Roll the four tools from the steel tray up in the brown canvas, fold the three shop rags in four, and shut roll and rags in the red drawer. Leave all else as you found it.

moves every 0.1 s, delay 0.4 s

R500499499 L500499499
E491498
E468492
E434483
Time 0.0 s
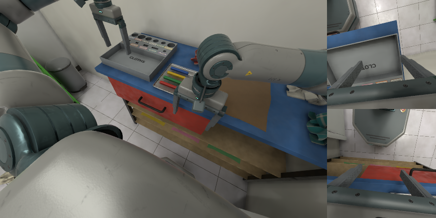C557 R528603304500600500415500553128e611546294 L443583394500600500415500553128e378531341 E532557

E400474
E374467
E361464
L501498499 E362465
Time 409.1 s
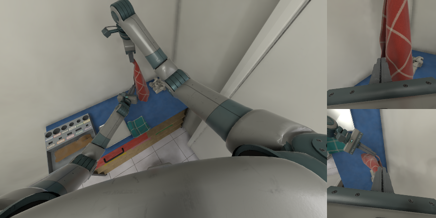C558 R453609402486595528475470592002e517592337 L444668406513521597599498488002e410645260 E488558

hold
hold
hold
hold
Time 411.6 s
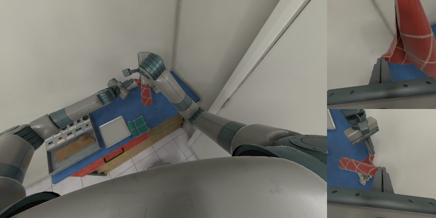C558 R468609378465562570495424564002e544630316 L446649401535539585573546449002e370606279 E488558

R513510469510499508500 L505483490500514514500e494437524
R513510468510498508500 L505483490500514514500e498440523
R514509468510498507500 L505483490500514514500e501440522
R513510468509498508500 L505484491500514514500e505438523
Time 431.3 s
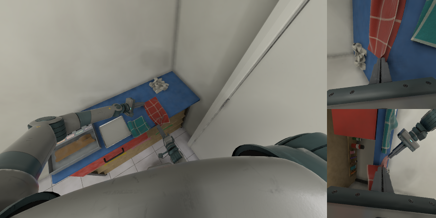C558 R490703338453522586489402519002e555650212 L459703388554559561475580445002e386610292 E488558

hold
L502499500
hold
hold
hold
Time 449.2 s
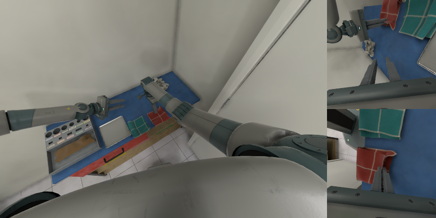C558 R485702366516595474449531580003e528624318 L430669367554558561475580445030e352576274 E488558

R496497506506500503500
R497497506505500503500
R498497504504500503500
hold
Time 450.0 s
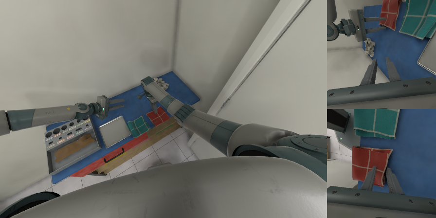C558 R484701369512598482447522582034e530627316 L430669367554558561475580445030e352576274 E488558

R499469502511500507500e525516490
R500465501513500508500
R500465501514500509500
R499468501514500509500
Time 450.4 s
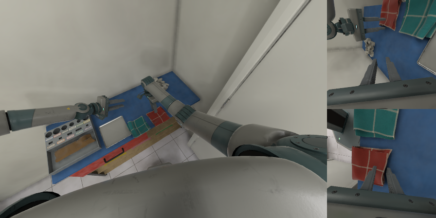C558 R483699369510598484447519583034e531628315 L430669366554558561475580445030e352576274 E488558

R499471502514500509500
R499472502514500509503
R500472502514500509500
R500473502514500509500
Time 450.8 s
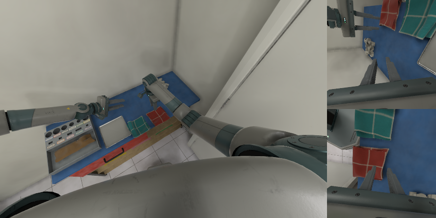C558 R483689370501600498446502584037e539633311 L430669367554558561475580445030e352576274 E488558

R500480500510500507500
hold
hold
hold
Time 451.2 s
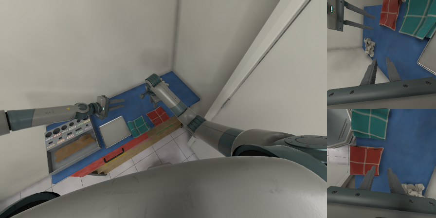C558 R482681371492599513447484583040e546638306 L430669367554558561475580445030e352576274 E488558

hold
hold
B501500499
B508496491
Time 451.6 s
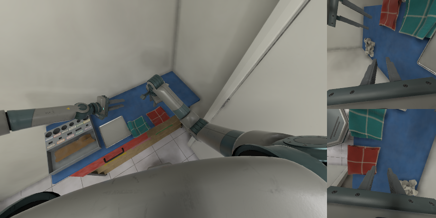C558 R482677372487597520448476582040e549640304 L430669367554558561475580445030e352576275 E488558

R501499500 B519489479
B528483468
B530482466
B523486474
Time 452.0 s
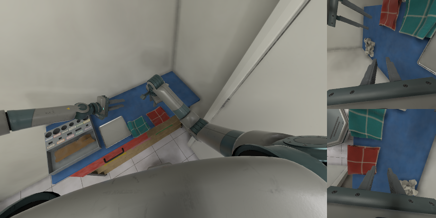C558 R482677372487597520448476582040e549640304 L430669367554558561475580445030e352576274 E488558

hold
hold
L496494489501500500500
hold
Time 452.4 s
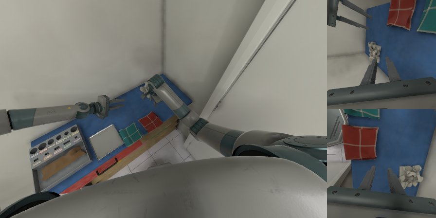C558 R482677372487597520448477582040e550640304 L431670367554559560475580445030e353576275 E488558

hold
hold
hold
hold
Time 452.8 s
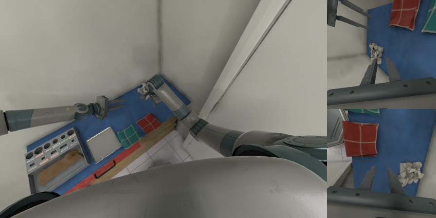C558 R482676372487597520448476582040e550641305 L430668367554558561475580446030e352575276 E488558

hold
hold
hold
hold
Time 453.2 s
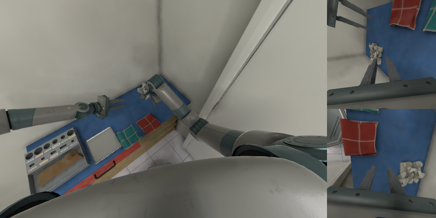C559 R482677371487597520448477582040e549640303 L430670366554559560474579445030e352575274 E488558

hold
hold
R493503512504500503500
R484506526508499505503
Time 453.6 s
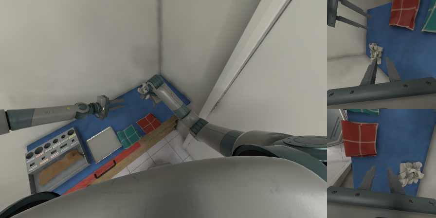C558 R482677372487597520448476582040e549640304 L430669367554559560475580445030e352575275 E488558

R477510538511499507500
R474511543512499508500
R474511544512499508500
R474511545513499508500e490493509
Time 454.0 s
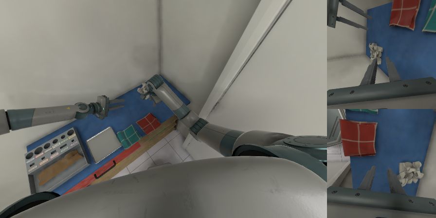C558 R481677373486597521448475581040e549640304 L430669367554559560475580445030e352575275 E488558

R474510544513499509500
R474510544513499509500
R474510544513499509500
R474511545513499509503
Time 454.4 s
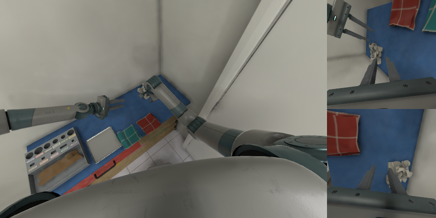C558 R473681386479592532450461577043e546639305 L430669367554559560475580445030e352575275 E488558

R474510545514499509500
R475509542513499508500
R482506530510500506500
hold
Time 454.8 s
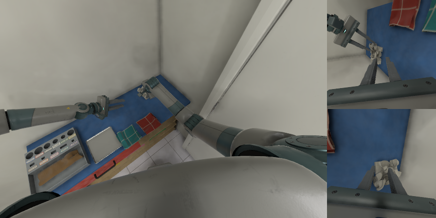C558 R464685400470585543453447571043e542636308 L430669367554559560475580445030e352575275 E488558

hold
hold
R501499500
hold
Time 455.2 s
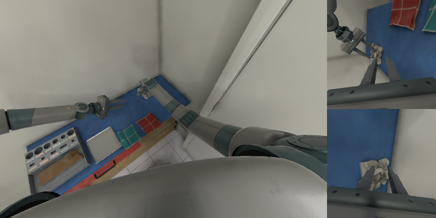C558 R457688412464577553457436563046e537633311 L430669366554559560475580445030e352575275 E488558

hold
hold
hold
R501499499500500500497
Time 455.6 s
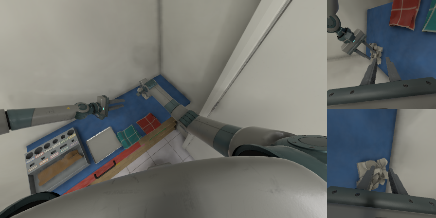C558 R456688413463576554457434562046e536633311 L430669367554559560475580445030e352575275 E488558

R501501500
R500503501
R499504502
R499505503
R499505503
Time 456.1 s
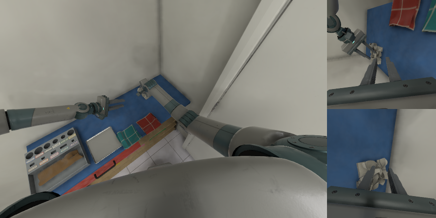C558 R456688413463576554457434562043e536633311 L430669367554559560475580445030e352575275 E488558

R499505503
R499505503
R499505503
R499506502
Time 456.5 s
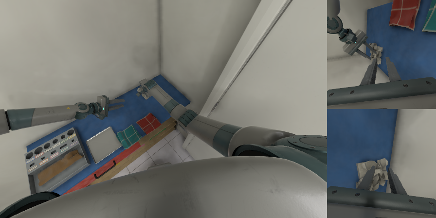C558 R456690414463576554457435562043e535632311 L430669367554559560475580445030e352575275 E488558

R499506502
R499506502
R499505503500500501500
R499505503
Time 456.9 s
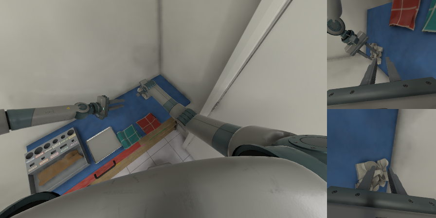C558 R455692416463576554457434562043e533631312 L430669366554559560475580445030e352575275 E488558

R499505503
R499505503
R499505502
R499506502500500500497
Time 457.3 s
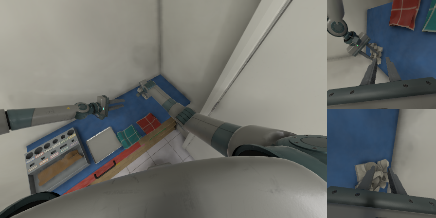C558 R454694416463576554458434562043e532630313 L430669366554559560475580445030e352575275 E488558

R498505502
R499506502
R499505502
R499505503
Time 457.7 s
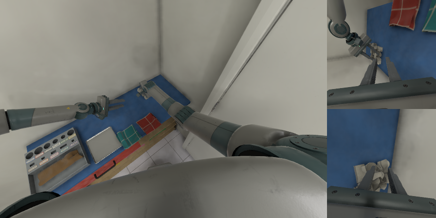C558 R454696418463575554458434562043e530628314 L430669366554559560475580445030e352575275 E488558

R499505503
R499505503
R500504501
hold
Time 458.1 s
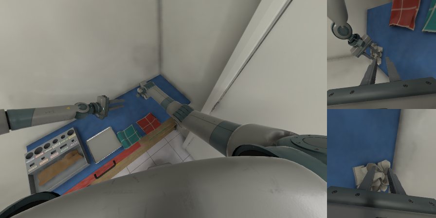C558 R453698419463575554458434562040e528626315 L430669366554559560475580445030e352575275 E488558

hold
hold
hold
hold
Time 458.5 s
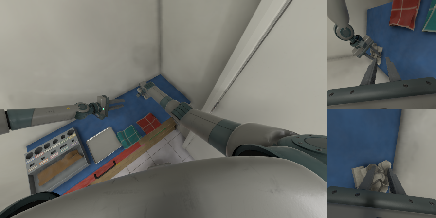C558 R452700420463575554458434562040e526624317 L430669366554559560475580445030e352575275 E488558

hold
R501498498
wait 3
R502499498500500500490
R503501497500500500480
R504502496
R504503495500500500490
R504503495
R503503495500500500495
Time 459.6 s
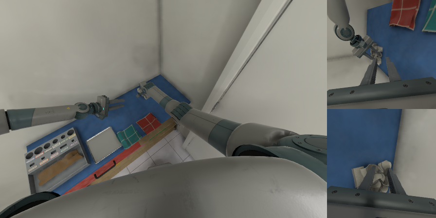C558 R452700420463575554458434563040e526624317 L430669366554559560475580445030e352575275 E488558

R503503495500500500495
R503503495
hold
hold
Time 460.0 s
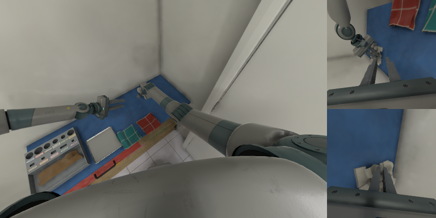C558 R453702419463576554458435563010e526625316 L430669366554559560475580445030e352575275 E488558

hold
hold
hold
hold
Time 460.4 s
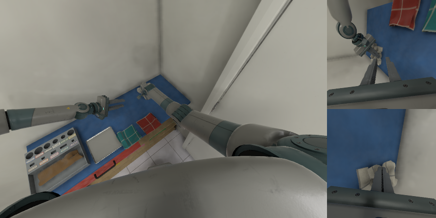C558 R454703418463576554458435563002e527626315 L430669367554559560475580445030e352575275 E488558

R503488497e507501502
R505478496
R506469494
R507465493501499500500
R506464492
R506463493
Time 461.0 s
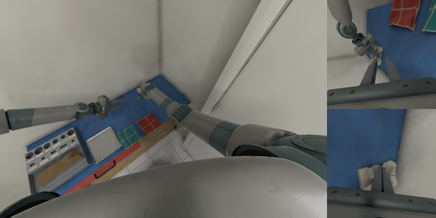C558 R454703418463576554458435563002e528626315 L430669367554559560475580445030e352575275 E488558

R506462493499500500500
R507462493
R508461493499500499500
R508460492499500499500e510498506
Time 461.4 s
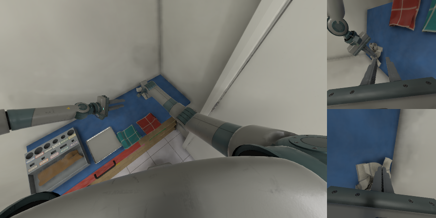C558 R455695416463576554457434562002e534630313 L430669366554559560475580445030e352575275 E488558

R508459492498500499500
R508460492
R508460492498500499500
R508461492
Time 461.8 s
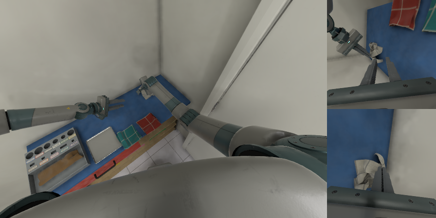C558 R457682414463576554457435563002e537632312 L430669367554559560475580445030e352575275 E488558

R508460492498500499500
R508460492
R507461493498500499500
R507462494e501490512
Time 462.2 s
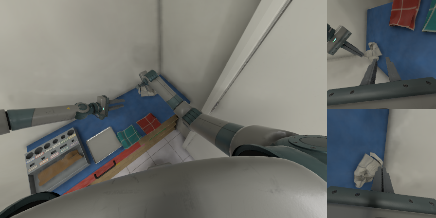C558 R459670412464577552456436564002e540632314 L430669366554559560475580445030e352575275 E488558

R506463494e501489513
R506463495499500499500
R506464494
R506463494499500499500
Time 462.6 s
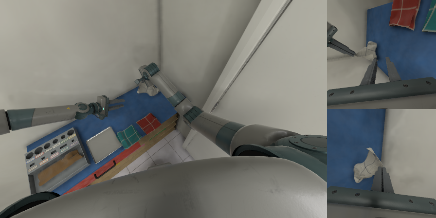C558 R461658410465578551456438565002e541630316 L430669367554559560475580445030e352575275 E488558

R506463494499500499500
R506464494
R506463495499500499500
R506465495
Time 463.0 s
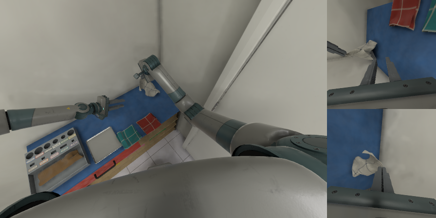C558 R463647408466579550455439565002e542627319 L430669366554559560475580445030e352575275 E488558

R505474496
hold
R502493498499500500500
hold
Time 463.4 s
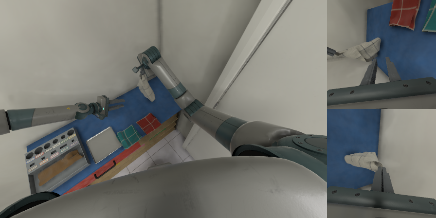C558 R464636407466580550455440566002e541624322 L430669366554559560475580445030e352575275 E488558

hold
hold
hold
hold
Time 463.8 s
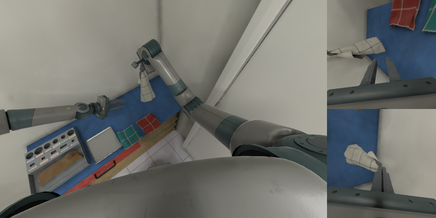C558 R465630406467581549454441566002e540622324 L430669366554559560475580445030e352575275 E488558

hold
hold
hold
hold
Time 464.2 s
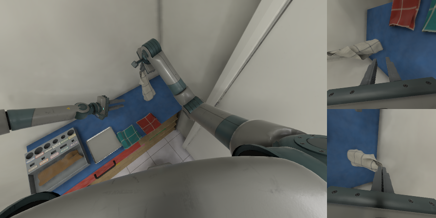C558 R465629406467581549454441567002e540622324 L430669366554559560475580445030e352575275 E488558

hold
hold
hold
hold
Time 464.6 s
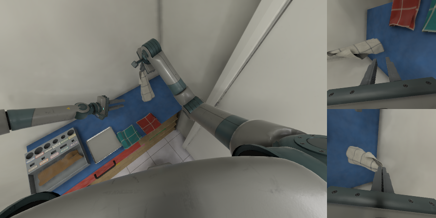C558 R465629406467581549454441567002e540622324 L430669366554559560475580445030e352575275 E488558

hold
hold
hold
hold
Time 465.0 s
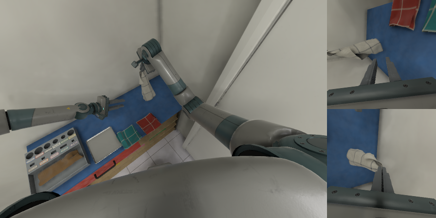C558 R465629406467581549454441567002e540622324 L430669366554559560475580445030e352575275 E488558

hold
hold
hold
hold
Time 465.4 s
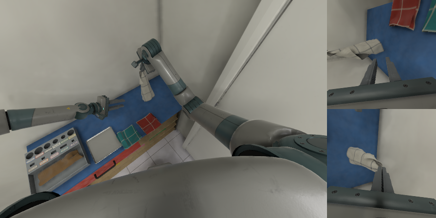C558 R465629406467581549454441567002e540622324 L430669366554559560475580445030e352575275 E488558

hold
hold
hold
hold
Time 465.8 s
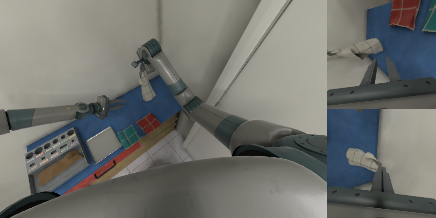C558 R465629406467581549454441567002e540622324 L430669366554559560475580445030e352575275 E488558

hold
hold
hold
hold
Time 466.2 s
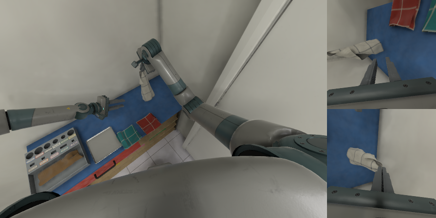C558 R465629406467581549454441567002e540622324 L430669366554559560475580445030e352575275 E488558

hold
hold
hold
hold
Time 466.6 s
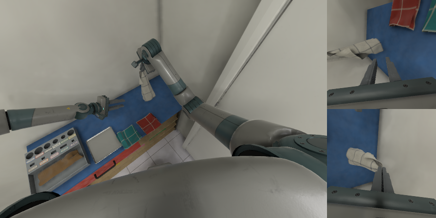C558 R465629406467581549454441567002e540622324 L430669366554559560475580445030e352575275 E488558

hold
hold
hold
R500497499500498499500
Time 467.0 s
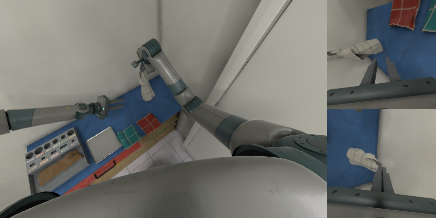C558 R465629406467581549454441567002e540622324 L430669366554559560475580445030e352575275 E488558

R499493499500495497500e501490509
R496488498501490494500e501483516
R493482498502484490500
R490476497503478485500
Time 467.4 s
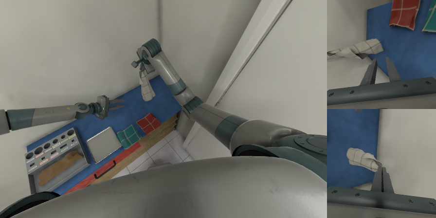C558 R465629406467581549454441567002e540622324 L430669366554559560475580445030e352575275 E488558

R488471496505471480500e496457532
R487467494508465476500e498451534
R488466493512459472500e502448534
R490467493516456471500e506450531
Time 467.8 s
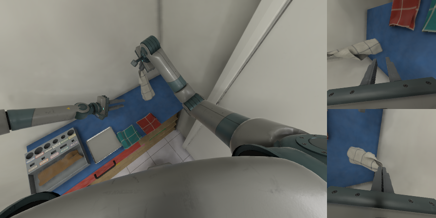C558 R464627406467582546446443562002e540618328 L430669366554559560475580445030e352575275 E488558

R493469493520454472500e513457526
R495472494523455474500e521464521
R497476494525457478500e528473517
R499481495525462483500e532480513
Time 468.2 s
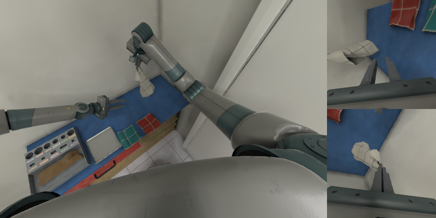C558 R459618404472586542417456534002e540605337 L430669366554559560475580445030e352575275 E488558

R500486495521469488500e532487509
R502499500500500500500
hold
hold
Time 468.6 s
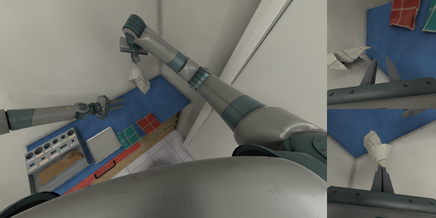C558 R457609403475583550403481483002e545593345 L430669366554559560475580445030e352575275 E488558

hold
hold
hold
L502499499500499499500
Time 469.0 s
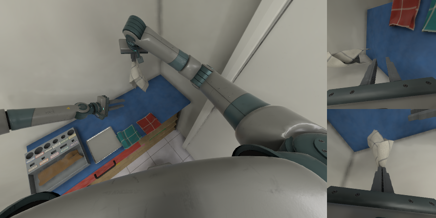C558 R456608402474581552404486474002e547592346 L430669367554559560475580445030e352575275 E488558

L502499500497496495500
L502499501494492489503
L503498502492489485500
L503499501491487482500
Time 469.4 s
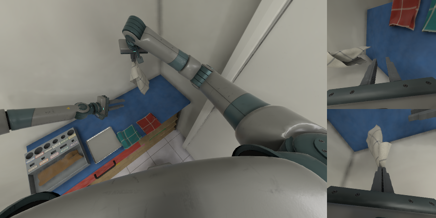C558 R456608402474581552404486474002e547592346 L430669366554559560475580445030e352575275 E488558

L504499501491486481500
L503499501491486481500
L502499502491486481500
L502499502491486482503
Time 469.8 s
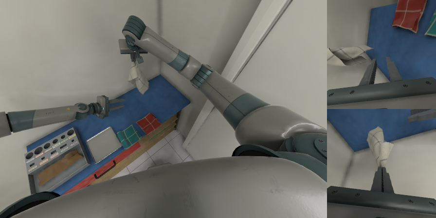C558 R456608402474581552404486474002e547592346 L430669367555557561485578440033e352578272 E488558

L502499502491486481500
L503499502491486481500
L503499502491486481500
L503499502490486481500
